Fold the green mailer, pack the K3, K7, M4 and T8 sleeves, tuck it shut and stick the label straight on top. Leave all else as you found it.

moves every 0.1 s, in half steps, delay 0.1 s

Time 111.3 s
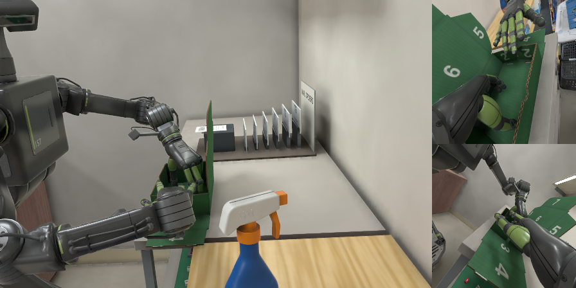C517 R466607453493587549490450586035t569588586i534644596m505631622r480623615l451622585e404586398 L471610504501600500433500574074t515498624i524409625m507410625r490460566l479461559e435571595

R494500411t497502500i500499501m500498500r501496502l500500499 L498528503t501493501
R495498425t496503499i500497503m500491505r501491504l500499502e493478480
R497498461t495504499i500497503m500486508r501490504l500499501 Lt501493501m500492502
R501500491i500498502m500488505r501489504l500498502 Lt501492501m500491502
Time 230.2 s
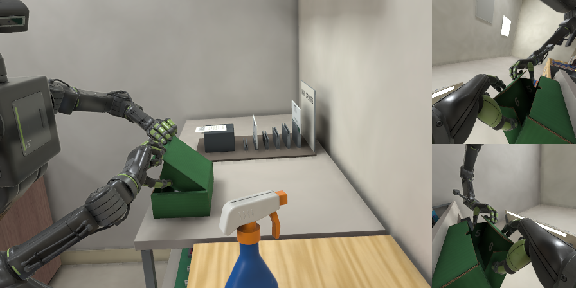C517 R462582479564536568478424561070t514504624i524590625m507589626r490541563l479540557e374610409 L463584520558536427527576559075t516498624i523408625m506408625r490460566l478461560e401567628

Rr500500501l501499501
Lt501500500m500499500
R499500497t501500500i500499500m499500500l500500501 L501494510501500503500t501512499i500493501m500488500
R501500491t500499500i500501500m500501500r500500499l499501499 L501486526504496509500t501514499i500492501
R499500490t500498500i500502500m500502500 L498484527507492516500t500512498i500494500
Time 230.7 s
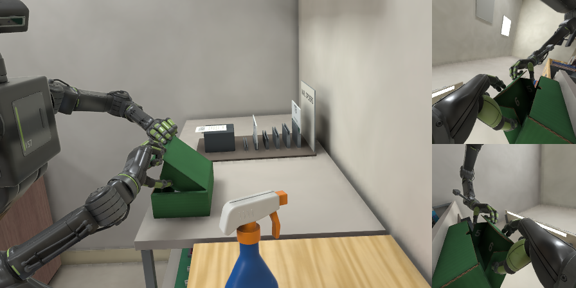C517 R462582479564536568478424561071t515504624i524590625m506590626r490541564l479539558e374610409 L464584521557536427527576559081t516502624i523406626m506404625r490460566l478461560e400567628

R499500495t500495500i500504500m500503500 L494486515511488525500t499503499i500495499m500498500
Rt500494500i500505500m500505500r500500501l501500501 L492488502513488529500t499499500i500497499
Rt501495500r500500502l501499502 L493488496515486530500t499498501
Rt501497500l500500501 L494488494514486531500
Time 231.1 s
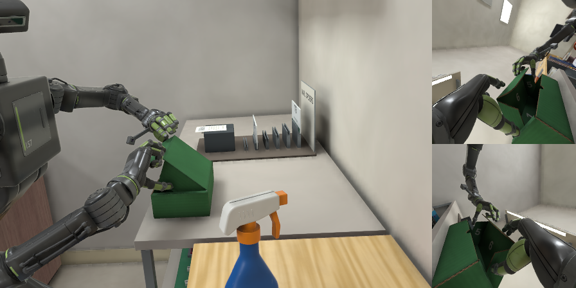C517 R462582477564536568478424561081t514499624i524595625m506594626r490541563l478540557e373609408 L463582525556551434509575566096t515512623i523399626m506396625r490460566l478461560e397560632

Rt502498500r500500502l500500501 L493488496514486531500
L493486496515486530500
Rt502500500i500499500 L494486494515484530500
Rt500506501i500497501m500498500 L495486493514484531500
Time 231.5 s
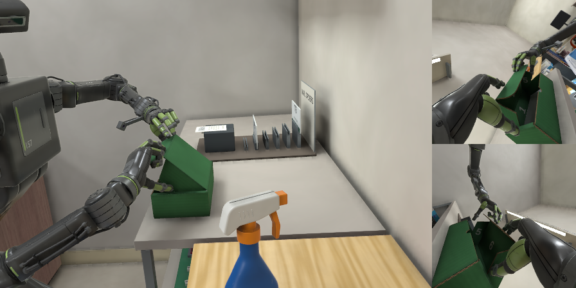C517 R462582477564536568478424561087t515495624i524598625m506596626r490541566l478540559e373609408 L462580524548569446485567573096t515510624i523398626m506396625r490460566l478461560e399551632

Rt500510502i500495501m500497500r500500498l501500499 L495486493512486530500e520446486
Rt500509501r500500497l501500498 L496484491513486529500
Rt500506501i500495501m500497500l500500497 L495486488515484530500
Rt500503500i500494501m500497500r499500497 L494486487514480527500
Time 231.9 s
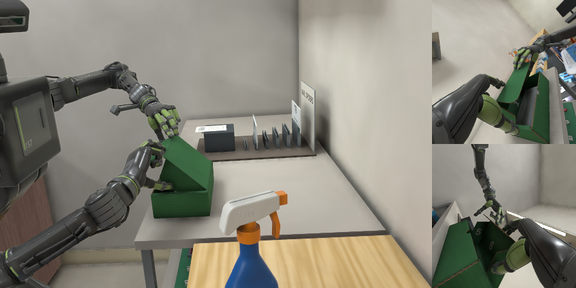C517 R462582477564536568478424561080t515501625i524596625m506595626r491541564l479540558e373609408 L461578523536584458463554576096t515510624i523398626m506396625r490460566l478461560e403539629

Ri500495500m500497500r499500497l500500498 L495488485514478524500
Rr500500497l500501498 L496488484514476524500
Rm500498500 L494490483513474521500
Rt500501500i500498500m500499500r500501498l500501499 L493492480512472519500
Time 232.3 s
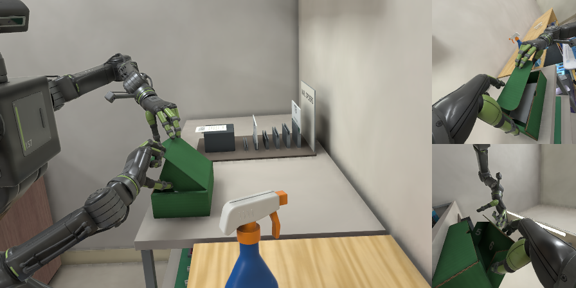C517 R462582478564536568478424561078t514501625i524594626m506593626r490541561l478540555e374609408 L460576521525592471444539573096t515510624i523398626m506396625r490460566l478461560e410532623

Rt501500500m500500499r500501500l501500500 L491494479513472517500
Rt500499500i500499501 L494494478514470515500
Rt500499500r500500502l501499502 L495496476513468514500e536460438
Rt500499500m500500501r500499502 L496498475511468513500e533460436
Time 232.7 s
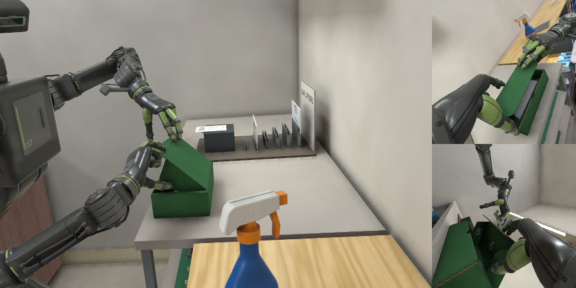C517 R462582478564536568478424561079t514501625i524595625m506594625r490541560l479541554e373609408 L458575517515598486423521560096t515510624i523398626m506396625r490460566l478461560e417526614

Rt501499500i500498500r500499502l500499502 L496500475511468513500
Rm500501501r500500502 L499500474510468515500
Rt501500500m500500499l500500501 L504502472507468516500i501498499
Rt501501500m500499500 L509504473505468515500
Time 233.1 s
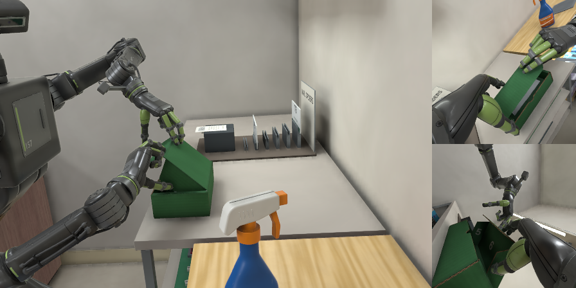C517 R462582477564536568478424561081t514499625i524595625m506595626r490540563l479539557e374610408 L457575511507600496409508541096t515510624i523398625m506396625r490460566l478461560e424518600

L511504474505468515500
Rt501500500 L511504474504468516500i501496499
Rm500501500 L512506472504468516500
L508512479503476511500
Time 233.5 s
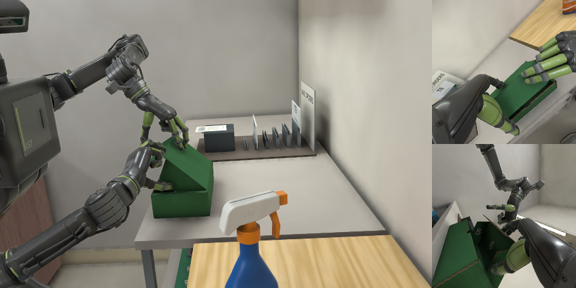C517 R462582477564536568478424561081t514500625i524595625m506594626r490541563l479540557e374610408 L459576506497600500402497521096t515510624i524399626m506396625r490460566l478461560e429516586

L503520488501486505500i500499500
Rt500499500r500500501l500500501 L499518497501494503500i499501500
hold
Ri500499500
